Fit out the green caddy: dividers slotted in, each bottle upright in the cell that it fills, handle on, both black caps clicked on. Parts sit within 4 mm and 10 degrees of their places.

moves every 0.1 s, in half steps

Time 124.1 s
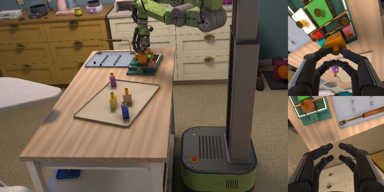C530 R482642747500600500411500546014t518485646i518515647m482515646r482485646e543601705 L480661661482596480572499430011t518513646i518486645m482494642r482505642e540602612

hold
hold
hold
L502508499500496500500
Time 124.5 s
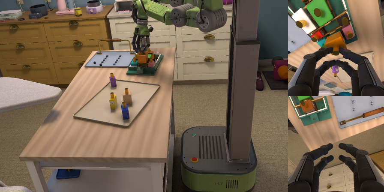C530 R482642746500600500411501546014t518485646i518515647m482515646r482485646e543601705 L480661660482596481572499430011t518513646i518486645m482494642r482505642e540602612

L501520497500494500500
L501532497
L501536497
L503538498
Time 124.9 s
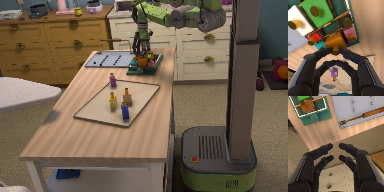C530 R482642747500600500411501546014t518485646i518515647m482515646r482485646e543601705 L480667660483596480573499432011t518513646i518486645m482494642r482505642e539604613

L503536498
L503522498
hold
hold
L501498497
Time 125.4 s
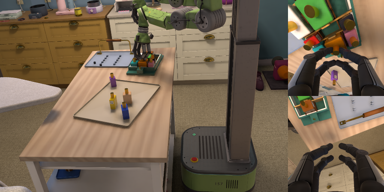C530 R482642747500600500411501546014t518485646i518515647m482515646r482485646e543601705 L480672660483596480573499432011t518513646i518486645m482494642r482505642e539606613

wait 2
Lt500493497i500511496m500506497r500494497
Lt500499500i500501500m500501500r500499500
L502496499t500501500i500499500m500499500r500501500
L503492498t500501500i500498500m500499500r500502500
L503466498t500502500i500498500m500498500r500502500
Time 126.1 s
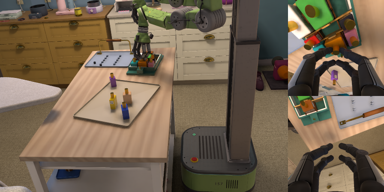C530 R482642747500600500411501546014t518485646i518515647m482515646r482485646e543601705 L480672660483596480573499432015t518515646i518484646m482493643r482507643e539606613

L499444494t500502500i500498500m500498500r500502500
L483448471500512500500t500507500i500493500m500490502r500510502
L467472443500524500500i500494500m500488503r500512503
L453490423500534500500t500505500m500488503r500512503
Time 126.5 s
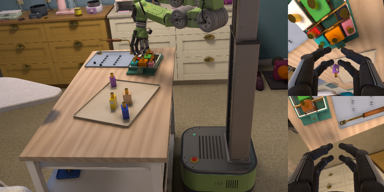C530 R482643747500600499411501546014t518485646i518515647m482515646r482485646e543601705 L477663655481597482568499426026t518521646i518479646m482485644r482515645e540604609

L447496417500538500500m500492502r500508502
L452500421500536500500t500501500i500499500
L457500430500532500500
L458500427498532501500
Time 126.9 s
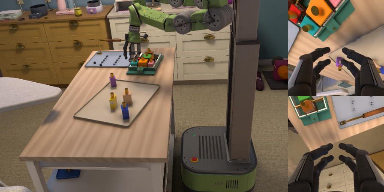C530 R482642746500600500411501546014t518485646i518515647m482515646r482485646e543601705 L467663640478597488547500412030t518523646i518477646m482478646r482522646e542607600

L456502419499536503500m500499500r500501500
L459504413501538502500
L462502411500540500500
L465500407498540501500
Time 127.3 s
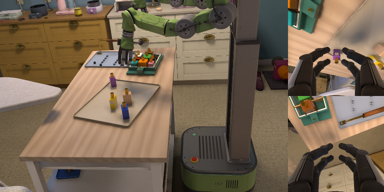C530 R482642747500600499411501546014t518485646i518515647m482515646r482485646e543601705 L458663623475597495523500403030t518523646i518477646m482477646r482523647e543610594

L469502407498540501500
L474502407499540503500
L480502405498540501500
L487502406498540501500
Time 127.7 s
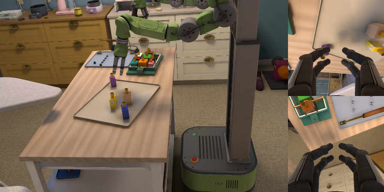C530 R482642746500600499411501546014t518485646i518515647m482515646r482485646e543601705 L452664604474597502494500400030t518523646i518477646m482477646r482523647e543613588

L493502405500540500500
L500502401500538500500
L505502398498538501500
L513504398498540501500
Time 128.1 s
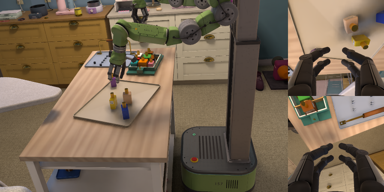C530 R482642746500600500411500546014t518485646i518515647m482515646r482485646e543601705 L451665584476597509468500405030t518523646i518477646m482477646r482523647e543614583

L517502398500540500500
L520502396500540500500
L523502396498540501500
L524504398498540501500
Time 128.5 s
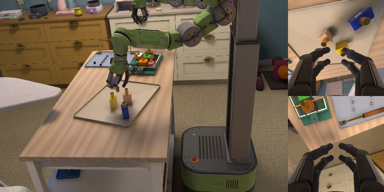C530 R482642746500600500411500546014t518485646i518515647m482515646r482485646e543601705 L455665564479596516442501418030t518523646i518477646m482477646r482523647e541614578

L522504402498536501500
L519510413497532499500
L515512431497526499500
L509510460499516498500
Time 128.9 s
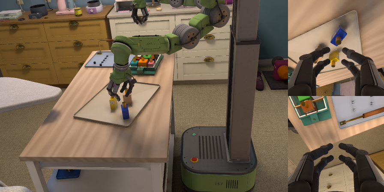C530 R482642746500600500411500546014t518485646i518515647m482515646r482485646e543601705 L459667547483596520426500433030t518523646i518477646m482477646r482523647e537614571

L505504485500506500500
hold
hold
hold
